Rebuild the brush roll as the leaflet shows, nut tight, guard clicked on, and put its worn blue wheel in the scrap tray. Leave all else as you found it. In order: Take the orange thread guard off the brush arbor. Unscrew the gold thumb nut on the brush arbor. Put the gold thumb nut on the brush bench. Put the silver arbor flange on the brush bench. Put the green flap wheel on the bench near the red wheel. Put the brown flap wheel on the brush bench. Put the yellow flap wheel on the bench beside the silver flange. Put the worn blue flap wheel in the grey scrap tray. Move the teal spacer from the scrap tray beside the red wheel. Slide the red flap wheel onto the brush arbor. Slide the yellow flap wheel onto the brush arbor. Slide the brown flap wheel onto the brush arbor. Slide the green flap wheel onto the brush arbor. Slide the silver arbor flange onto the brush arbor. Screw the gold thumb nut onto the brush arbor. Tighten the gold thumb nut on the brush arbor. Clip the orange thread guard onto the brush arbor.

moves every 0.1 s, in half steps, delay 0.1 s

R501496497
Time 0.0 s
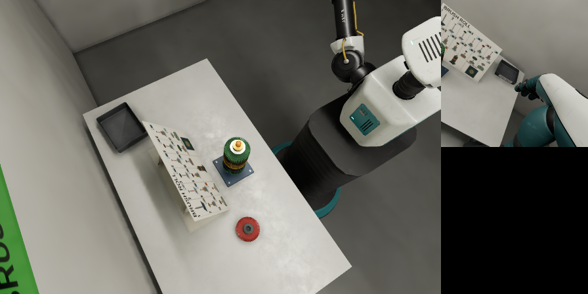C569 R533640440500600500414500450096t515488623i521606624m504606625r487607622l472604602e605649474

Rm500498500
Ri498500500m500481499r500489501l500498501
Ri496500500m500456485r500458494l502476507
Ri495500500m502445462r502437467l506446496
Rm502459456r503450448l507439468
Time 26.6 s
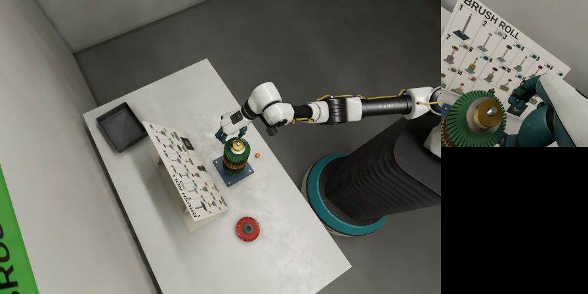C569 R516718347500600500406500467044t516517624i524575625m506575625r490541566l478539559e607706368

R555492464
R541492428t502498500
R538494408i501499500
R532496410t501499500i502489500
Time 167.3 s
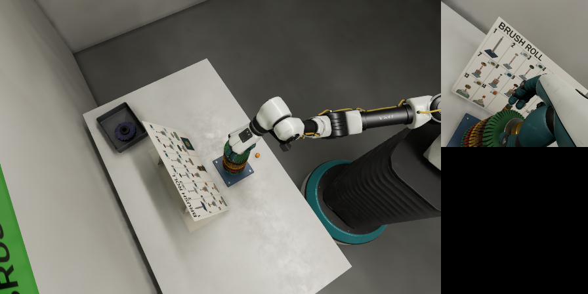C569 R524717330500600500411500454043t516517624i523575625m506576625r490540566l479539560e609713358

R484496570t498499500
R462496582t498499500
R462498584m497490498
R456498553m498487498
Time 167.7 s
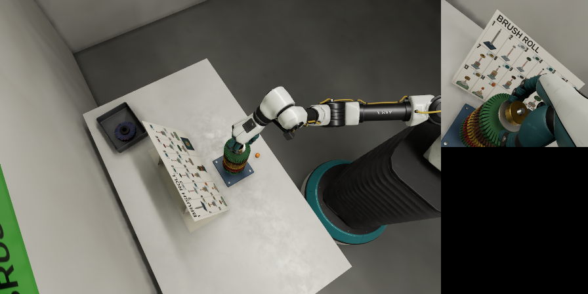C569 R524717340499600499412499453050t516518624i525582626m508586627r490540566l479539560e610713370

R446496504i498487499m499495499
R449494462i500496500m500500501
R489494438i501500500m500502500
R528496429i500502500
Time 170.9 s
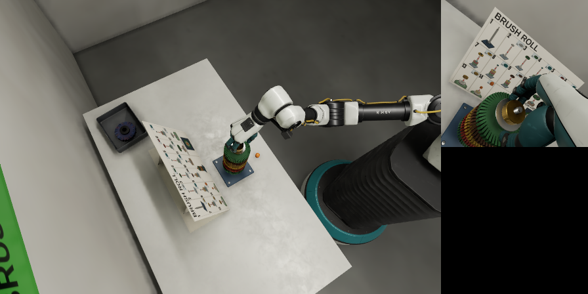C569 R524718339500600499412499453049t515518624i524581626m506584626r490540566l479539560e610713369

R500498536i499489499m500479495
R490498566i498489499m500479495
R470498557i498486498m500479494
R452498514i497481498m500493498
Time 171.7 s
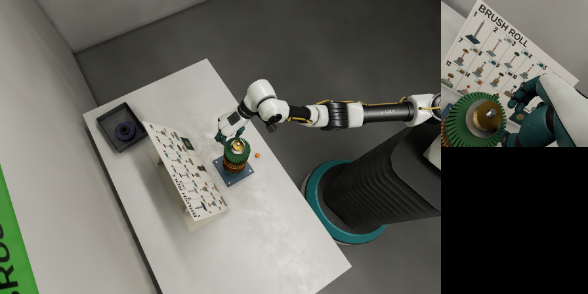C569 R513718343501600499411500454036t515518624i523569625m506570624r490540566l479539560e606703359

R544496421t507501500m500502500
R553494446t512508501
R572498496t509512500
R555498545t502504500
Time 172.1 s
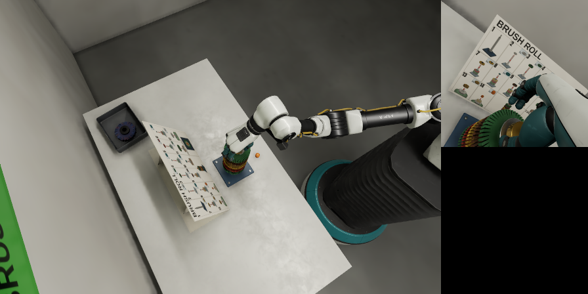C569 R522718330500600500411500454045t515515624i523575625m507576625r490540566l479539560e608712356

R510496567t499500500
R471494576
R462496589t498499500
R460496574i500499500m497487498
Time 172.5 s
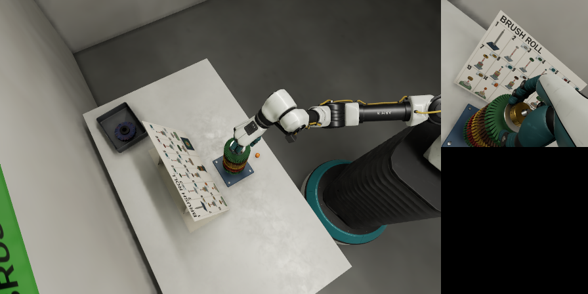C569 R526718338500600499412499453048t516518624i524577625m510586626r490540566l479539560e610714369

R452496533i498489500m498489498
R440494484i498489500m499498500
R463496450i500498500m500501501
R507496434
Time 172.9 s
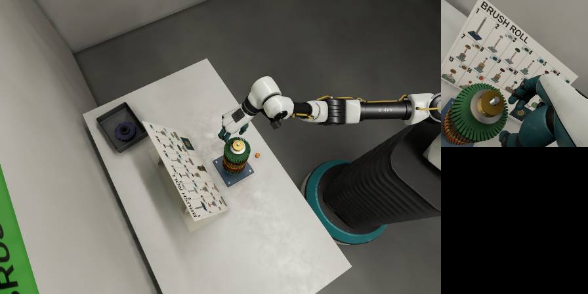C569 R515718347501600499411500454041t515518624i524575626m506574625r490540566l479539560e607706364

R537496428m500501500
R543496422i500501500m500501500
R551496436t512505501
R567496478t513513501
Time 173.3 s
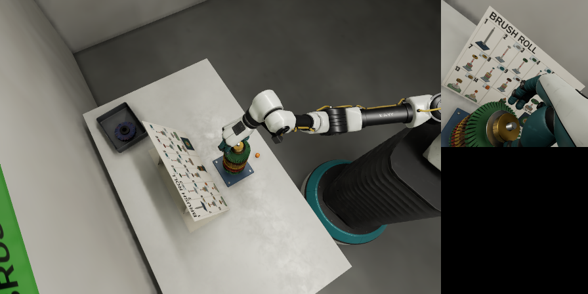C569 R518718335500600500411500454053t506507624i524575626m506575625r490540566l479539560e607709357

R566496531t504506500
R524496563t499501500
R480494575
R462496584
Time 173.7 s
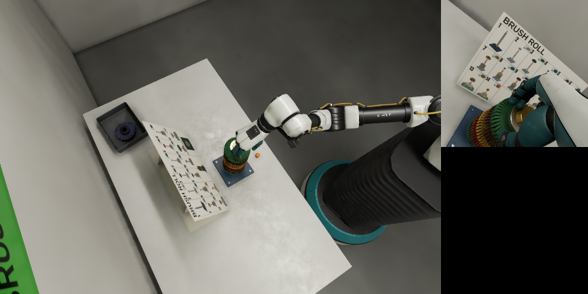C569 R528718335499600500411499453043t517519625i524575626m507578626r490540566l479539560e611716368

R463498583m497489498
R464496552m497486498
R471494502i496487499m499494499
R497494452m500501500
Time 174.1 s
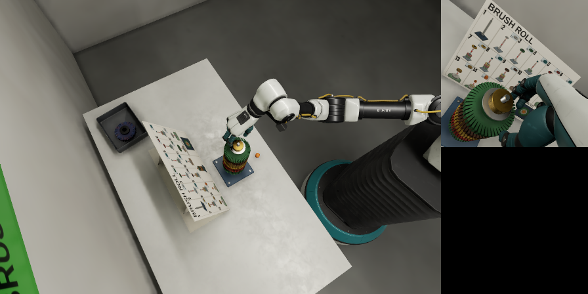C569 R520719348500600500411500454044t515518625i524579626m506575625r490540566l479539560e609710372

R519494438i500499500
R520496458i500501500
R511496488
Ri500501500
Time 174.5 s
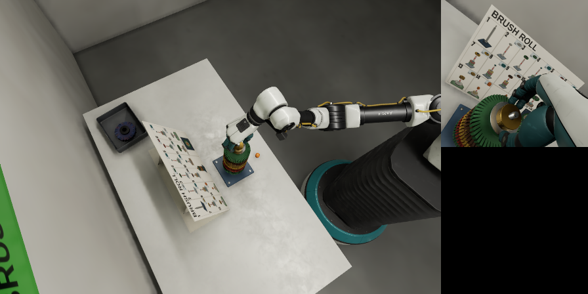C569 R521718338500600500411500454042t515518625i523575625m506576625r490540566l479539560e608712364

hold
hold
hold
R502494496
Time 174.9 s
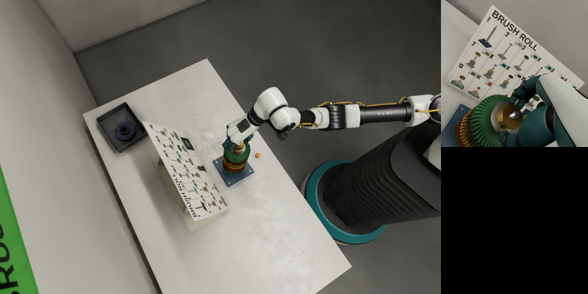C569 R521718339500600500411500454043t515518625i523576625m506576625r490540566l479539560e609712364

R501494497
hold
hold
Rt500503500i500498500m500498500
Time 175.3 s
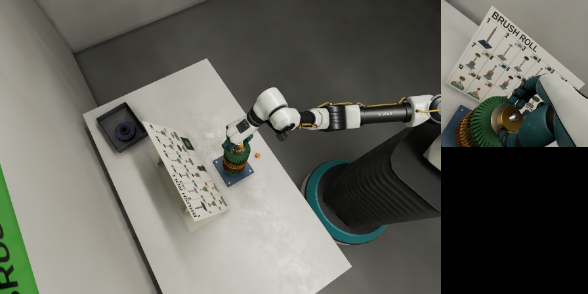C569 R521718338500600500411500454043t515518625i523576625m506576625r490540566l479539560e608711363

Rt500509499i500491500m500491500
Rt500511498i500496499m500496499r500500499l500501499
Rt501522494i499491498m500492497r500500497l500500498
Rt503533488i499487496m500488495l501500497
R502494499500510500500t503533488i498486496m500487495r500500497l501500497
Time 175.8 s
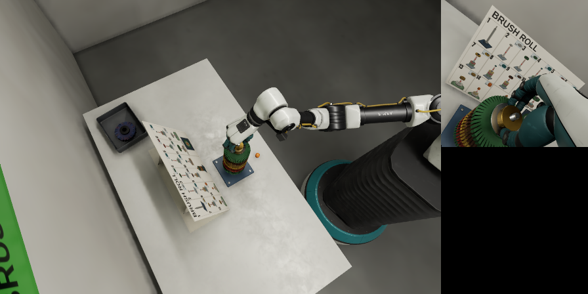C569 R521718339500600500411500454033t515522624i523571625m506571624r490540565l479539559e608711363

R501494497500524500500t503534488i498484496m500485495r500500497
R501494497501532502500t504533488r500500497l500500498
R502494499501536502500m499485495r500500497l500500498
R502494499498536501500t508534487r500500497l500500498
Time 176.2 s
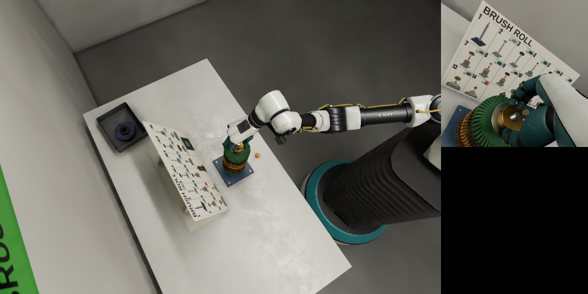C569 R521718338501600500406501465031t512523624i524570625m507570624r490540561l479539555e609713361

R501494502498536501500
R501494502501530502500t512534487r500501498l500501498
R501494502501522502500
R501494502500518500500t513534487
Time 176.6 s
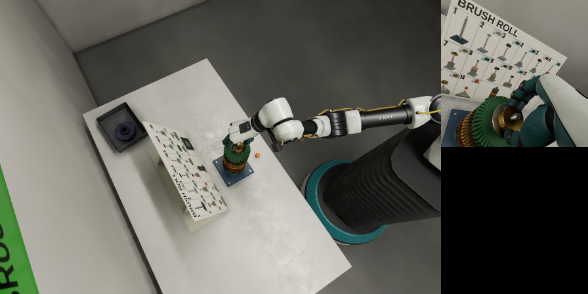C569 R521718338500600500401500487031t509524624i524569625m507571624r491540558l479540553e609714358

R501494502500516500500t514535487r499501499l500501499
R501494502500514500500
R501494502501514502500
R501494502501514502500t515535487r500502499l500501499
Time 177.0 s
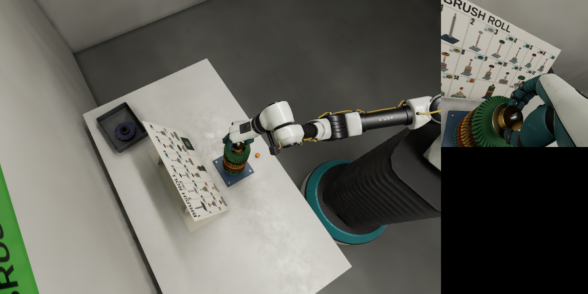C569 R521718338500600500400500496031t510524624i524569625m506571624r490541557l478541552e609715355

R503494501500514500500
R503494501500514500500
R503496501500500500500
Rt516535487i497485496
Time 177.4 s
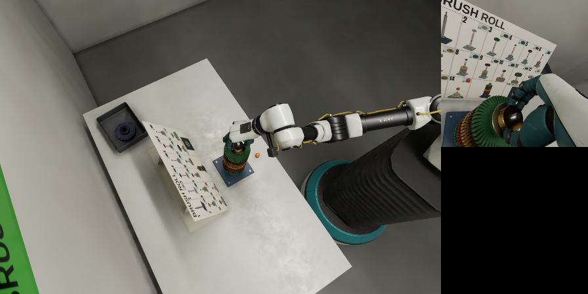C569 R521718338500600500400500504031t510524624i524569625m506571624r490543556l478542551e610715354

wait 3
Rt513531489i497487496m499487495
R503494501t506513498i499494499m499494499
R503492501t500499500i500501500m500501500
R503488501t500497500i500503500m500503500
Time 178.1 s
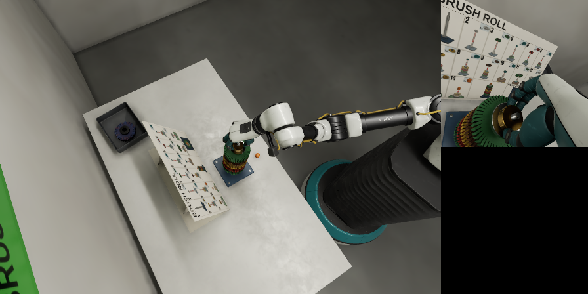C569 R521718338500600500400500500032t511523624i524570625m506571625r490543556l478542551e609715354

R504470500t501496500i500505500m500505500
R505454504500504500500t502489499i500511500m500511500r500498504l500499503
R504458521500508500500t503491500i500508500m500506500r500499504
R504478540500516500500t503495500m500503500r500498507l501498506
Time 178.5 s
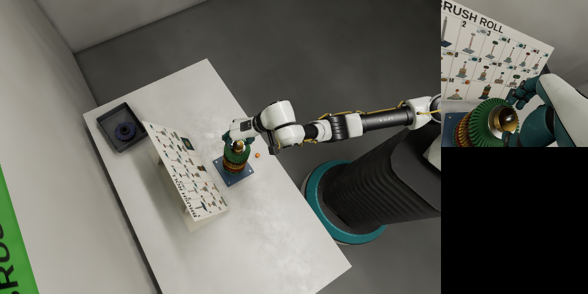C569 R521714339500600500400500502044t512517624i524576625m506577625r490542557l478542551e608712353

R511510564500524500500l500499503
R520540578500530500500t501501500r500500503l500500503
R530566576500532500500r500500502l500500502
R540582562500530500500r500500502
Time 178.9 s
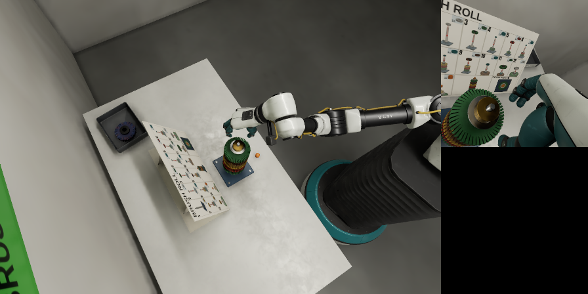C569 R523715350500600500401500517053t515512624i524580625m506580625r490541563l478540556e609714362

R549594542500526500500
R554598525500520500500r500500502l501500501
R559600507500514500500
R561602494500510500500
